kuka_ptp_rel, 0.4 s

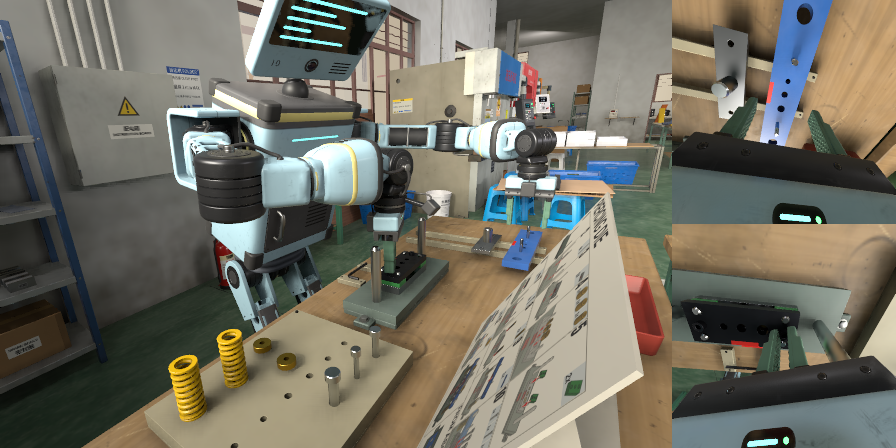R joints 103 29 -90 110 84 -89 -123, 424 -89 85, -1 0 -100, 41 -91 0, 12. L joints 105 44 -87 74 86 -88 -55, 586 333 97, 0 0 -100, 100 9 0, 72. Torso joints 460. Base. Camera 784 -653 377, -64 71 -28, 75 66 -6

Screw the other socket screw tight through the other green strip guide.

R: PTP_REL {A1 -1.71, A2 0.08, A3 2.01, A4 0.24, A5 -1.13, A6 -1.52, A7 50.96}
R: GRIP(0.0)
L: PTP_REL {A1 0.06, A2 0.04, A3 0.01, A4 0.09, A5 0.01, A6 -0.03, A7 0.04}
